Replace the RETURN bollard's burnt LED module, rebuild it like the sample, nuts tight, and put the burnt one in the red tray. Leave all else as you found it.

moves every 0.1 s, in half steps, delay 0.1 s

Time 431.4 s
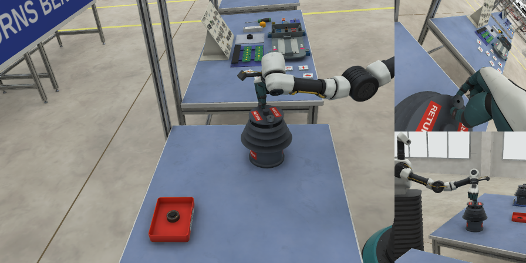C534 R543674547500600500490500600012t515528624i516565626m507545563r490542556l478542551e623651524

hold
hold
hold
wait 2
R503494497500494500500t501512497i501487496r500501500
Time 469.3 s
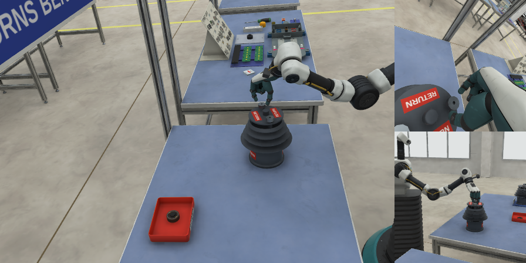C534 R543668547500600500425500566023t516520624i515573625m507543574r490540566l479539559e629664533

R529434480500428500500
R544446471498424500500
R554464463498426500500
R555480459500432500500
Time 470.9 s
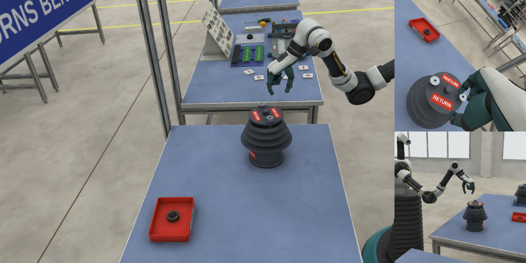C534 R558657536500600500400500492023t516520624i515573625m507543574r490540566l479539559e632668547

done
